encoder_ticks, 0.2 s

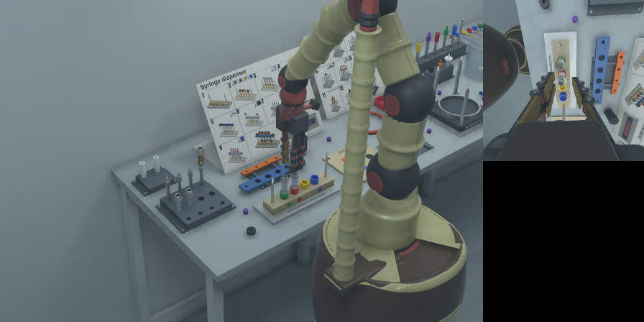R joints -1 -4 33 117 0 35 -91, 423 8 155, -1 0 -100, 100 4 -1, 35. Torso joints 271. Base. Camera -969 1108 1460, 67 -45 -59, -56 -83 -1
2035,2002,2418,3383,2047,2443,1011,35,271,0,0,2048

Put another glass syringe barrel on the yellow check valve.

1969,2033,2405,3340,2051,2472,1073,35,271,0,0,2048
